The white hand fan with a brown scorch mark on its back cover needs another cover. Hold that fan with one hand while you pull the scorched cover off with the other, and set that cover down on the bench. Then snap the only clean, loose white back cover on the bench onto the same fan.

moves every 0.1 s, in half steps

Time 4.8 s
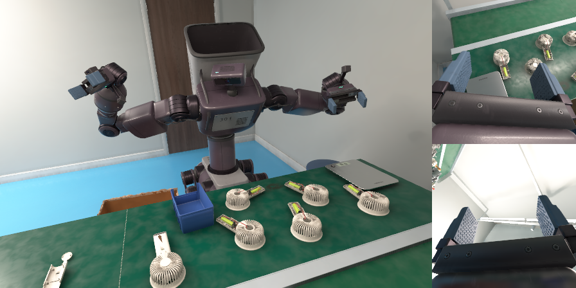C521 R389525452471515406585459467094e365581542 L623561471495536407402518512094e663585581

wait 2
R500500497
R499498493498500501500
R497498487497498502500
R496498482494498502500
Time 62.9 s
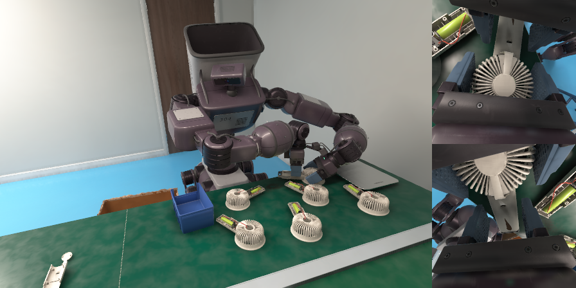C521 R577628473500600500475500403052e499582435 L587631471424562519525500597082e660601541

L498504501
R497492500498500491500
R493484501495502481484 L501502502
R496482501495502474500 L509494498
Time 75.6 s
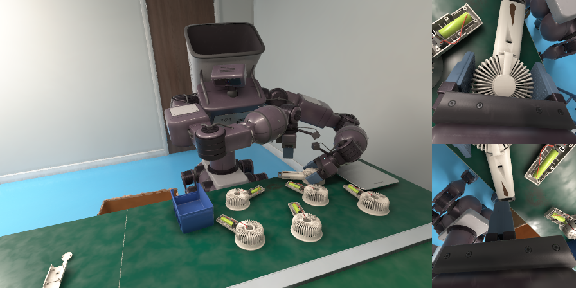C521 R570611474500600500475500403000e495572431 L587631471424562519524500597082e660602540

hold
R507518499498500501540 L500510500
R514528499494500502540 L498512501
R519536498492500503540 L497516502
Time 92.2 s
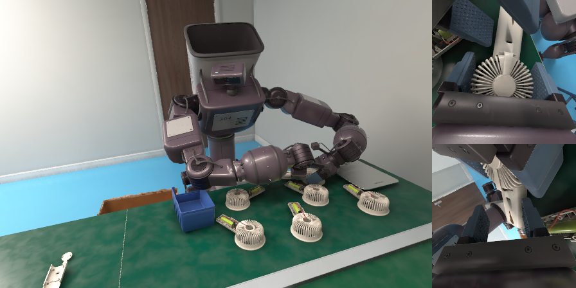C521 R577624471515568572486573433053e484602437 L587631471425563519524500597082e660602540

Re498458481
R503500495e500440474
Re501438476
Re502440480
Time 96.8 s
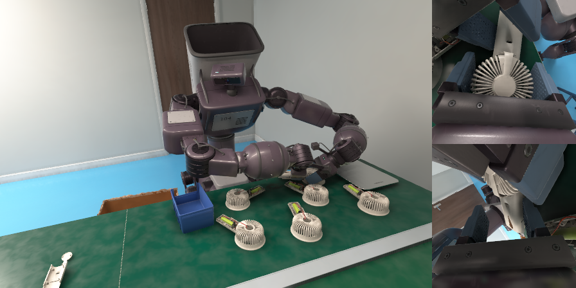C521 R577626472516570570484572432055e484587432 L587631471425563519525500597082e660601540

R506488513506496498500
R506488513506496498507
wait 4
R506486513 L490538497
hold
R506484513
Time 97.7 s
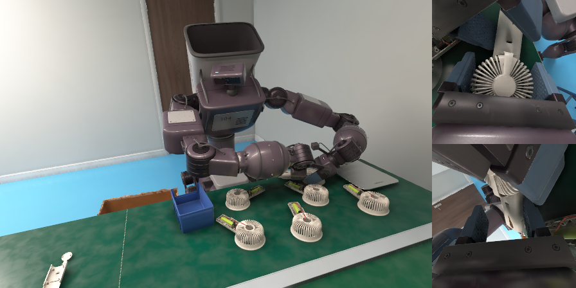C521 R577626472515570570483572432056e485587432 L587631471425563520526500597082e660602540

hold
hold
R507484515 L489538496
R507482515
hold
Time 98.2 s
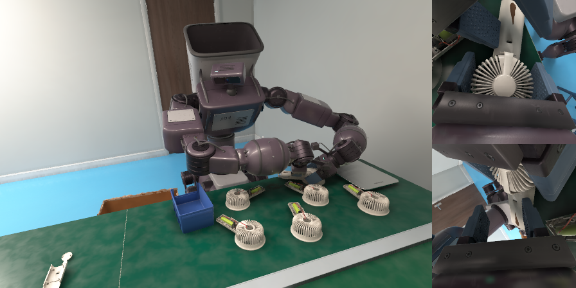C521 R578623474515569571484572433052e485586432 L587631471425563520526500597082e659602539

hold
hold
hold
R501504494509498498500
R497504487515500496500
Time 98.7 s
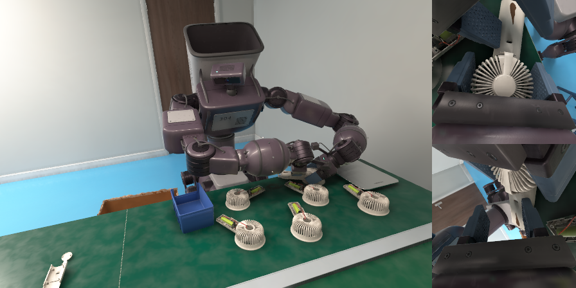C521 R578623474516569571485573433052e485587432 L587631471425563520526500597082e659602539

R498504481515502496500
R498506481512502499500
R499508486507500499500
R499518488e497504500
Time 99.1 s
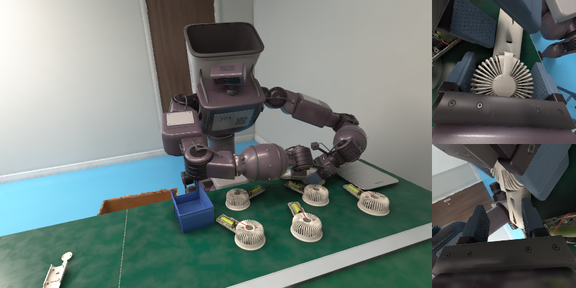C521 R577623471518562577486579440052e483590432 L587631471425563520526500597082e659602539

R501524492
R502522496
R502516499
hold
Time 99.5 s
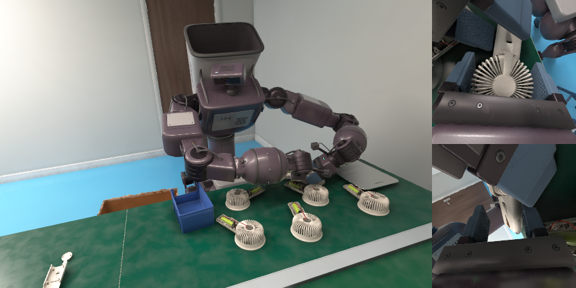C521 R577627471517561577486579440052e483591433 L587631471425563520526500597082e660602539

R503504500
R504504505
R504504505
hold
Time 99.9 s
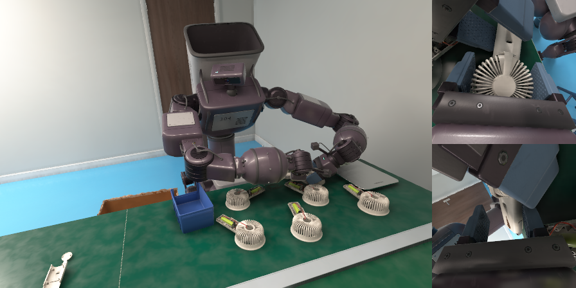C521 R577627472518562577486579440052e483591433 L587631471425563520526500597082e660602539

R504504502
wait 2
R502500503
R504498505
R505496506
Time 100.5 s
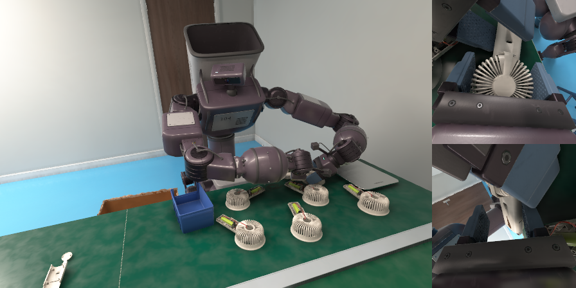C521 R577627472518562576486578439052e483591432 L587631471425563520526500597082e660602539

R505498509
R503498508
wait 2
R505496509
R505494509
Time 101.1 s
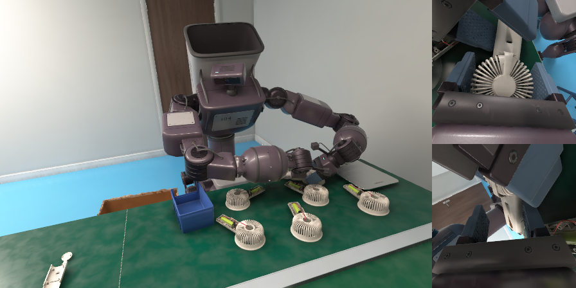C521 R578626472518563576485578439054e483590432 L587631471425563520526500597082e660602539

hold
hold
R506492511
R506490511
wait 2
R507488512
R508486514 L489538493
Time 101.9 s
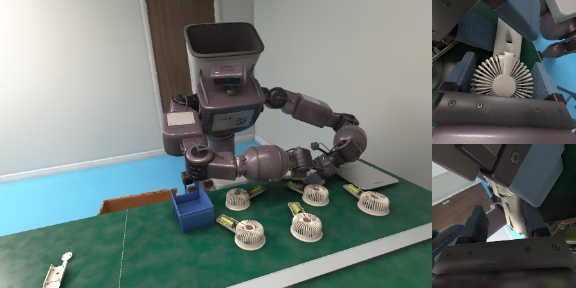C521 R578626472517563575484577439055e484590432 L587631471425563520526500597082e660602539

R508486514506498495507
hold
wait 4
R508484517
R509480518
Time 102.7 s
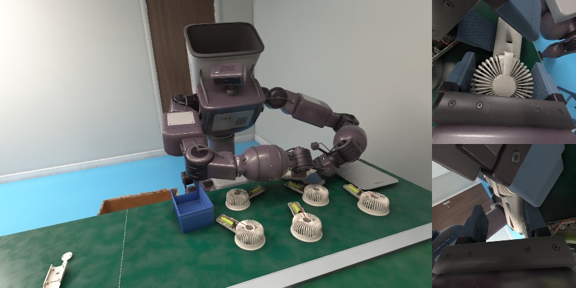C521 R578626472518564575483577438056e483590432 L587631471425563520526500597082e660602539

hold
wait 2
R509480518 L488538491
R510478520
R510476520
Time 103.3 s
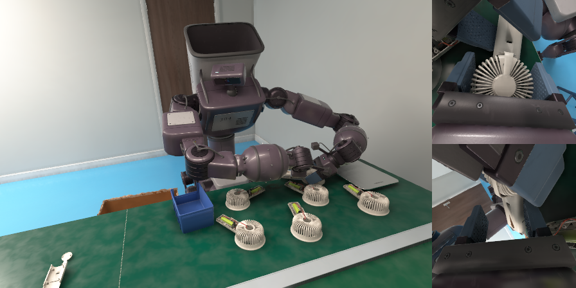C521 R578626472518564575482577438057e484589432 L587631471425562521527500596082e660602539

R510478520
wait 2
R512476521
R511474524 L489538489
hold
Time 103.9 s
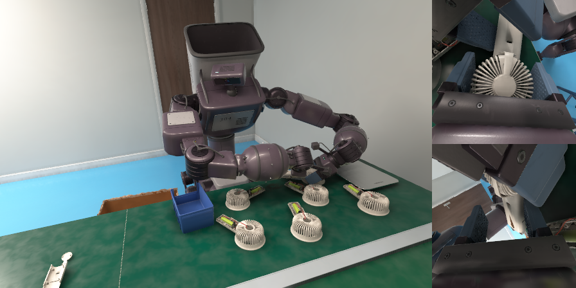C521 R578625473518564574482577438056e484589432 L587631471425562522528500596083e660602539

R502502499500500500500 L502502499500500500500
hold
hold
L500504500
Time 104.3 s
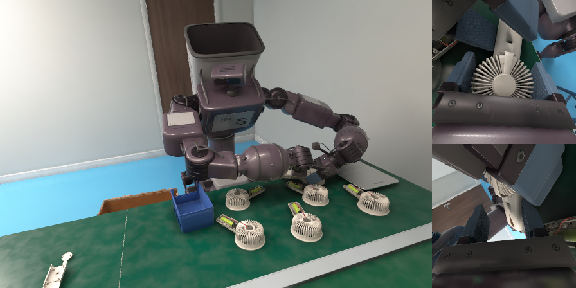C521 R578625472518565574482576438052e484589432 L587631471424561522528500596082e660602539

hold
hold
R499504498504500499500 L499506498
R495502497508502497500 L499510498
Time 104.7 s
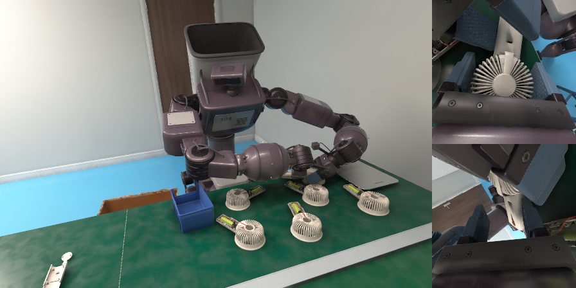C521 R578625472518564575482577438052e484589432 L587631471425562522528500596082e660602539

R493504495508502494500 L496514498
R493508495506502495500 L495518497
R496512495506502498500 L495520497
R499518496 L492524496
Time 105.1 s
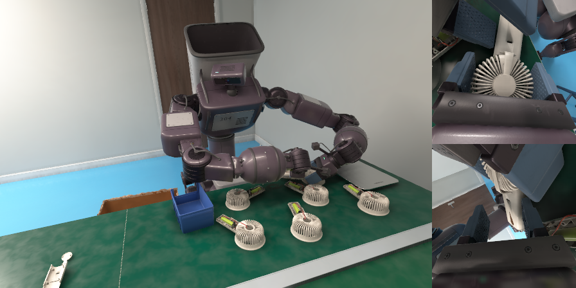C521 R577625472521561577484580442052e481592432 L587631471425562522528500596082e659602539

R500516497 L492528496
R502510499 L491532495
L491534495
hold
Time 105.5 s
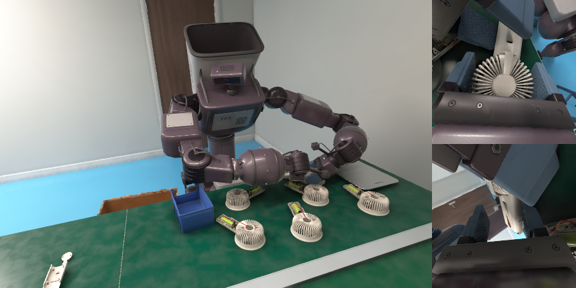C521 R577627472521560577484580443052e481593433 L587631471425562522528500596082e659602539

hold
hold
hold
R504500499
R507498502
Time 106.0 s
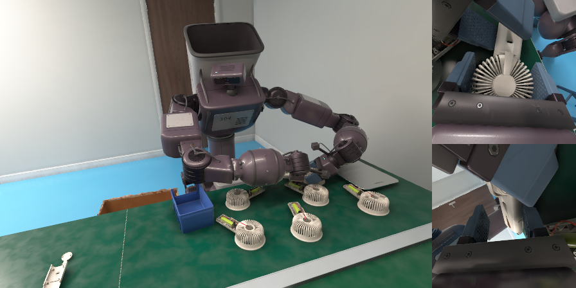C521 R577627472521560577483580443052e481593433 L587631471425563522528500596082e659602539

R507496505
R505494506502498499500
R505494506
R505494509
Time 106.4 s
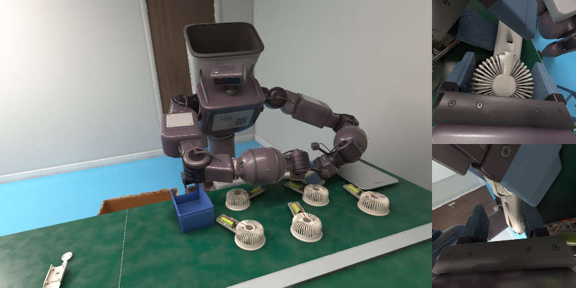C521 R578626472521560577483580442053e481593433 L587631471425562522528500596082e659602539

R506492511
R507490512
R507486512
R508484514
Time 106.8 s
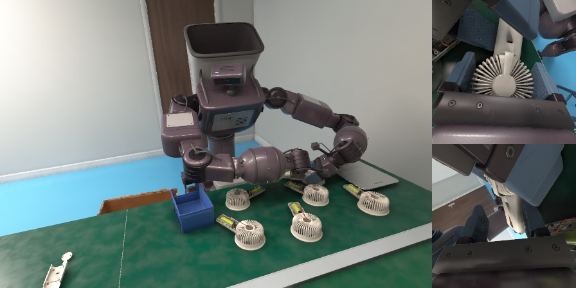C521 R578626472521561576482579441055e482592432 L587631471425562522529500596082e659602539

hold
R507486512505496496507
R507486512
hold
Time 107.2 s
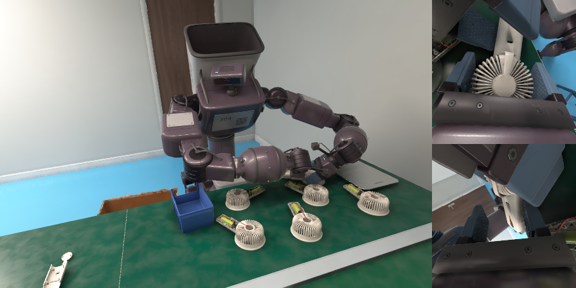C521 R578626473520562576481579441055e482591432 L587631471425562523529500596082e659602538

hold
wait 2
R508482514
R511476517
R512472519
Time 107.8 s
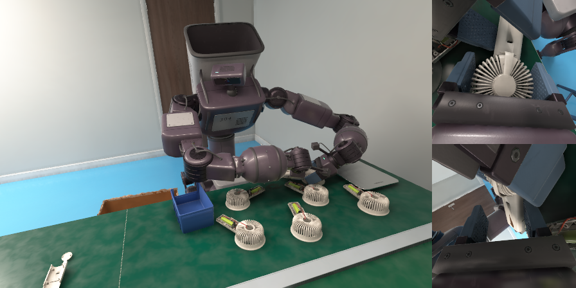C521 R578625473520562576481578441057e482591432 L587631471425562523530500595082e659602538

R513470520
R513468523
R513466523
R506494508
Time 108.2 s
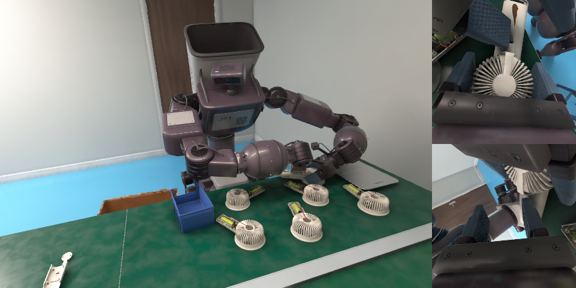C521 R580620477521560577484580442052e484590433 L587631471425562524530500595082e659602538

R506496501
R505492503
R504492502
R503496498
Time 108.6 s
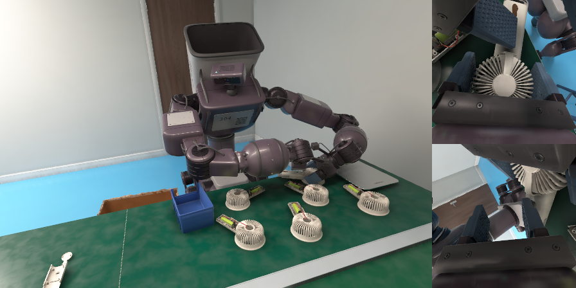C521 R580618478521560577484580442052e485590432 L587631471425562523529500596082e659602538

hold
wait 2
R502502496
R501502494
R495502484506502498500
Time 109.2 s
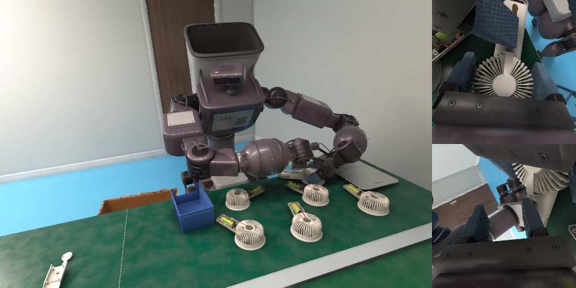C521 R580618478521560578484580443052e485589432 L587631471425562523529500596082e659602538

R489504473510504497540
R487506470512504496540e475512497 L493536495
R490504475509502495540
R494504482506502498540
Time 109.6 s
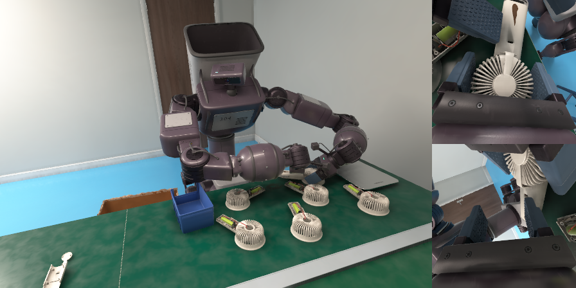C521 R578618473524553581486585449066e480592432 L587631471425562522528500596082e659602538

R498506491503500500535
hold
R505504496
R507512499
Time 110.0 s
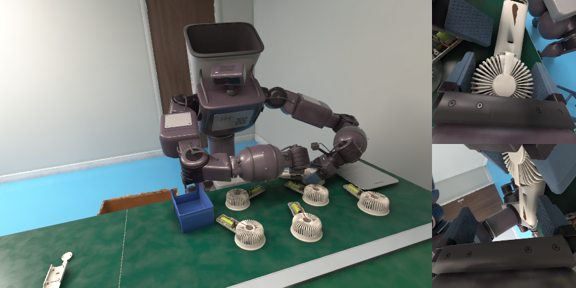C521 R577618473524553581485585449094e480592432 L587631471425562522528500596082e659602538

R508520504
R505522503
R504516499
R503510498
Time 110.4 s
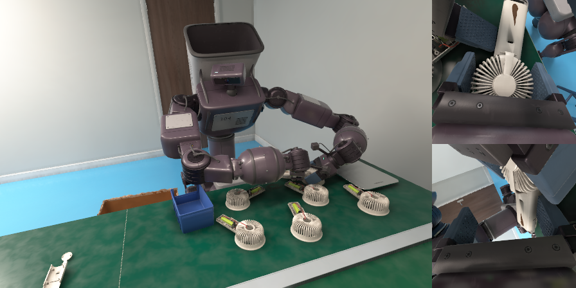C521 R578621474524553581485585449094e481594433 L587631471425562522528500596082e659603538

hold
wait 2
R501506494
R501508494
R501508494
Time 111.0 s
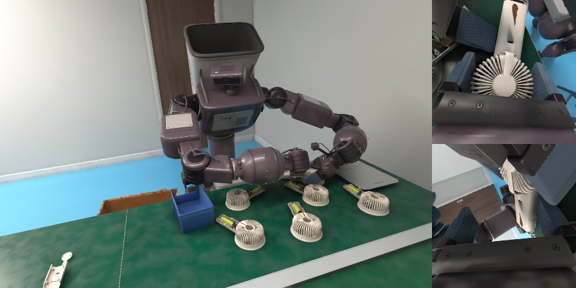C521 R578622474524553581485585449094e481594433 L587631471425562522528500596082e659603538

hold
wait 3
R502506496
R502508496
hold
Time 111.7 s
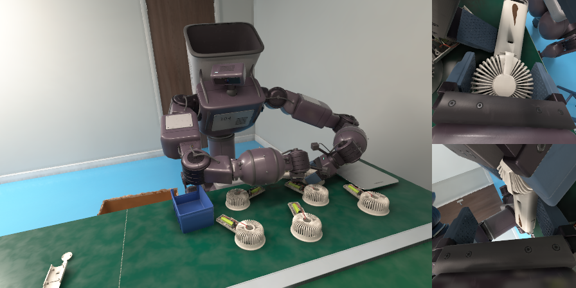C521 R578622474524553581485585449094e481595433 L587631471425562522528500596082e659603538

hold
hold
R503502500
R504502502
R504498505
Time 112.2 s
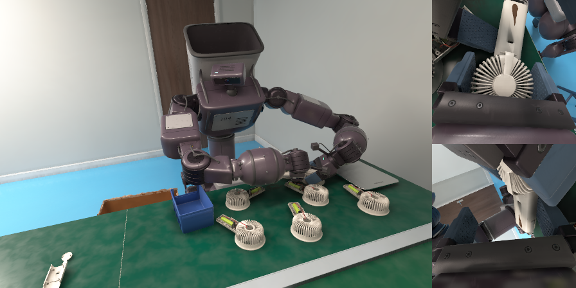C521 R578622474524554581485584449094e481594433 L587631471425562522528500596082e659603538

R505496506
R506494508
R506494508
R507492509
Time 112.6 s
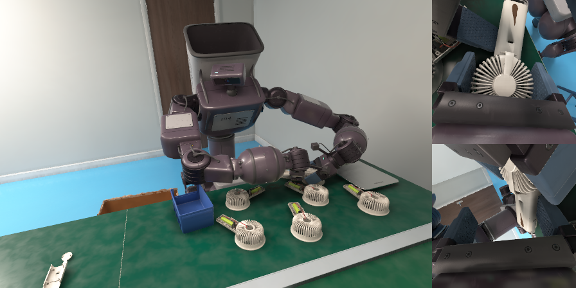C521 R578622474524555580484584448094e481594433 L587631471425562522528500596082e659603538

R507490509
hold
R507490509
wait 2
R507486512
R507484512
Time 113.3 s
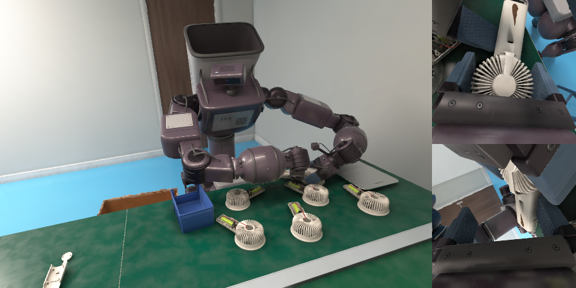C521 R579621474524555580483583448094e481593433 L587631471425562523529500596082e659603538

hold
R509484511
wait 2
R508482514
R510480515
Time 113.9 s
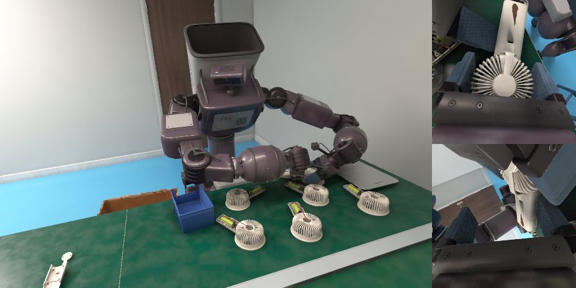C521 R579621475524556580482583447094e481593433 L587631471425562523530500595082e659603538

hold
R510480515
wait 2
R510478515
R511474517
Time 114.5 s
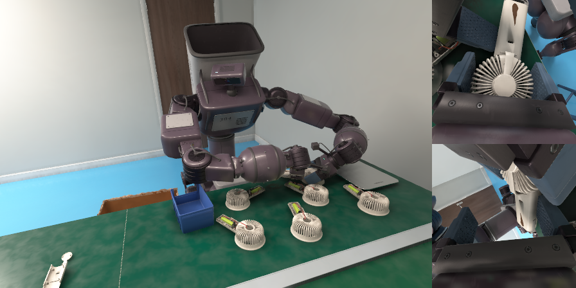C521 R579621475524556579482583447094e481592433 L587631471425562524531501595082e659603538

hold
hold
hold
hold
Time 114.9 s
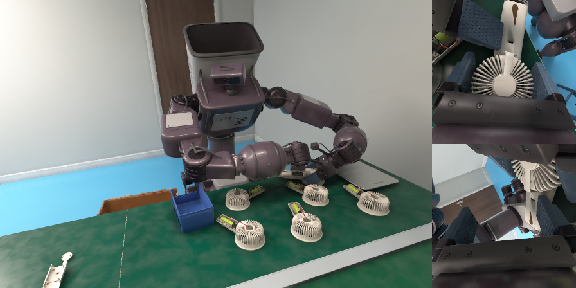C521 R580617476524555580484584448094e482592433 L587631471425562524530500595082e659603538

R501506494 L493536495
R496506485 L492536493
R494508479
R494510479 L493536491
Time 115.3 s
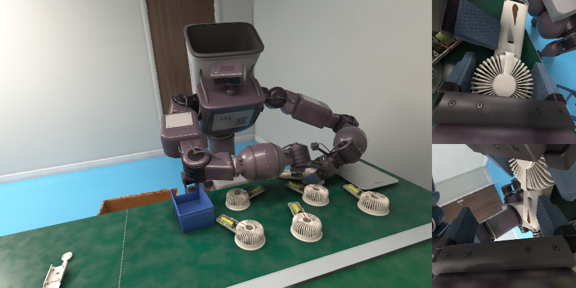C521 R579618475524554581485584448094e481593433 L587631471425562523530500595082e659603538

R499512486 L491536489
R501520492
R503524495e501504502
R505522496
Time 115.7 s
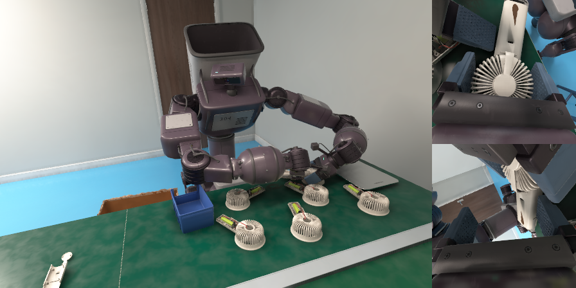C521 R578621474524553581485585449094e481594433 L586631471425562523529500596082e659603538

hold
R500510497
hold
R501504494
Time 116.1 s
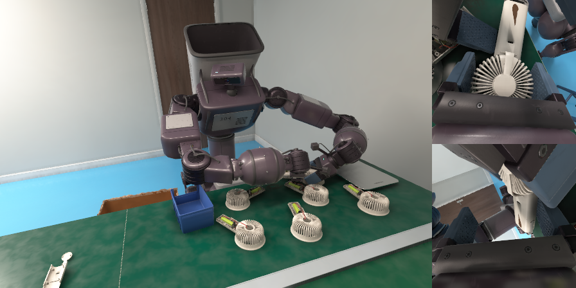C521 R578622474524553581485585449094e481595433 L586631471425562523529500596082e659603538

R502502496
R504502499 L491536492
R504502502
R504500505
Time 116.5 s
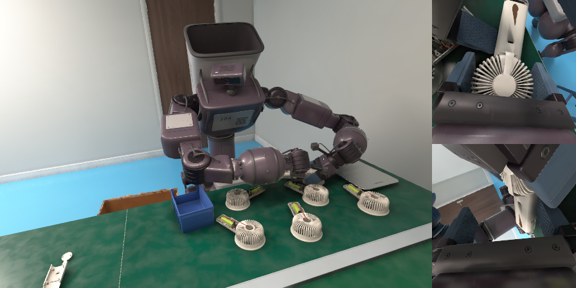C521 R579622474524554581485584448094e481594433 L586631471425562523529500596082e659603538

R504496505
R505496506
R507494509
R507492512
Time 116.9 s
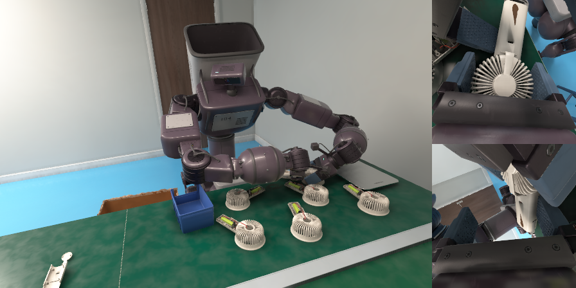C521 R579622474524555580484584448094e481593433 L586631470425562523529500596082e659603538

R510490515
hold
hold
R509486518
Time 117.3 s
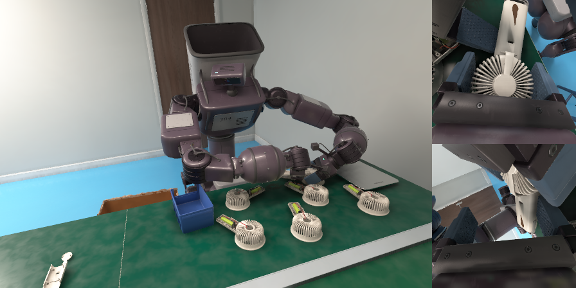C521 R579622474524556579482583447094e481593432 L586631470425562523529500596082e659603538

R512480521
R513474526
R513468530
R516464533
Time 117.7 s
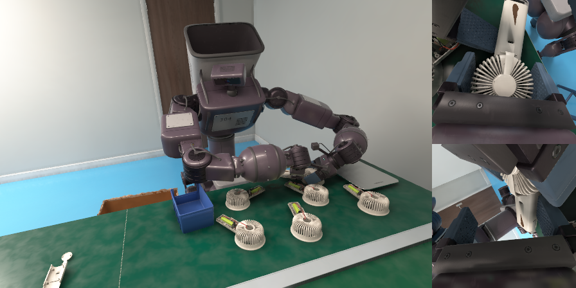C521 R579620475524556579481583447094e482592432 L586631471425561524531500595083e659603538

R513472533
R508496517
R506494511
R507496509
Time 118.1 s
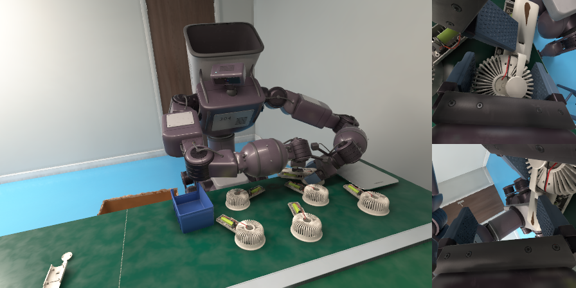C521 R581615481524554580485584448094e484591433 L586631470425562524530500595082e659603537

hold
hold
hold
hold
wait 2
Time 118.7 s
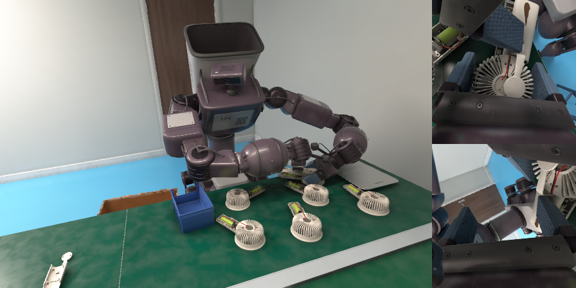C521 R582614482524553581485585449094e485592433 L586631470425562523530500595082e659603537

R501502494
hold
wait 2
R483500501498500501500
R464500506494500502500
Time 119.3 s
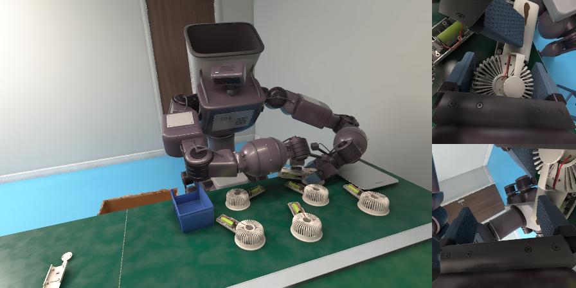C521 R579614482524554581485584448094e483591433 L586631470425562523530500596082e659603537

R462504504479502509500e474456480
R474512500466504514460e496430478
R486514496456504519500
R490520490456504519500 L492536493
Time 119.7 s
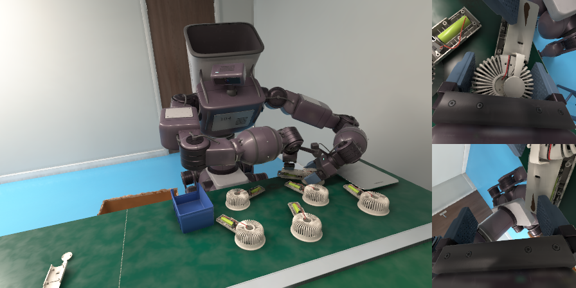C521 R574615483519575564476567429094e481579429 L586631470425562523529500596082e659603537

R496518488455504517500
R496518488455504517500
R500518487454504516500
R502520486454504516500
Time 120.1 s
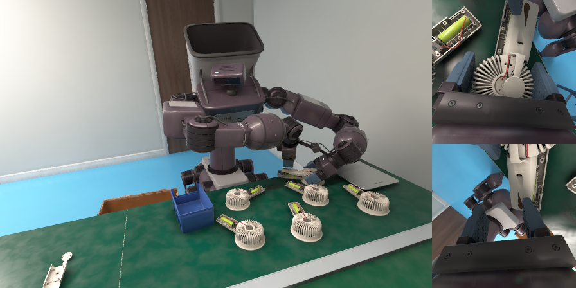C521 R573618481511593536467537413054e488565429 L586631470425562523529500596082e659603537

R502520486454504516500
R502518486457504516500
R503520485461504512500e553450525
R506522485467504510500
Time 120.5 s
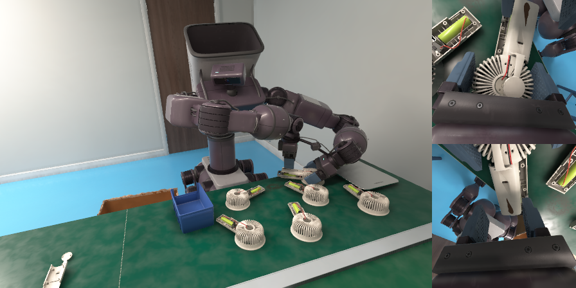C521 R573621479503600509463509408054e499554433 L586631470425562523529500596082e659603537

R507516489482502506500
R503510495494502502500
hold
L492536493
